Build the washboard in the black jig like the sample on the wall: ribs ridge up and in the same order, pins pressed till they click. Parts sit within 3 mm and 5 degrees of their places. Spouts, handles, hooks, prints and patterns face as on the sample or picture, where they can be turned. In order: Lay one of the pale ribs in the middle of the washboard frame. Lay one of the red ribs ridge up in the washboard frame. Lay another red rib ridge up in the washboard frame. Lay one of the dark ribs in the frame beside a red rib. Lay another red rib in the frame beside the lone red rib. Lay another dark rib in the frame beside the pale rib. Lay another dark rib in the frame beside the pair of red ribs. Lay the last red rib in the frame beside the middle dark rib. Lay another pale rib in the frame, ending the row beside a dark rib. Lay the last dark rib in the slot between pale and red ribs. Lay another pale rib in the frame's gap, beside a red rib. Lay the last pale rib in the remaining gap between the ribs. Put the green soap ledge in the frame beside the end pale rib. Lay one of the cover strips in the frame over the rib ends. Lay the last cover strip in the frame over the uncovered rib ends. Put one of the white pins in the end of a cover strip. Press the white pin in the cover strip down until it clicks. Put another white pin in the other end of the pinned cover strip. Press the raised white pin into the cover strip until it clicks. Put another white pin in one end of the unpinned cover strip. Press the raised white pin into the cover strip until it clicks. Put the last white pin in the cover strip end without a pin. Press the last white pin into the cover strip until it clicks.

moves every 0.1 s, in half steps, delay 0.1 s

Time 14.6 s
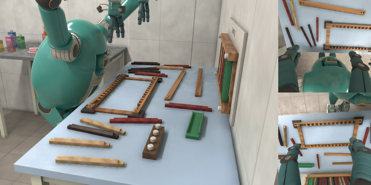C521 R477545547500600499524501597126t500425646i512574647m488574647e422502499 L509534612499600500477500403126t500575645i512426647m488426647e508498683

hold
R500502500 L500502500
Re497490500 Le500494503
R502502499e496478501 L502502499e499484506
Re494470499 L502502499e497476507
Re494464502 Le497474510
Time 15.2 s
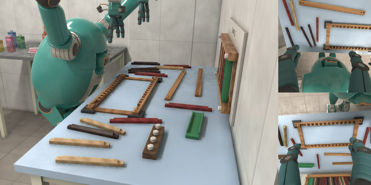C521 R477545547500600499524501597126t500425646i512574647m488574647e422499499 L509534611500600500477500403126t500575645i512426647m488426647e508496683

Re491458504 Le494470509
Re490456507 Le493468507
Re491460509 L500500500e492472506
R500500500e493468507 Le493476505
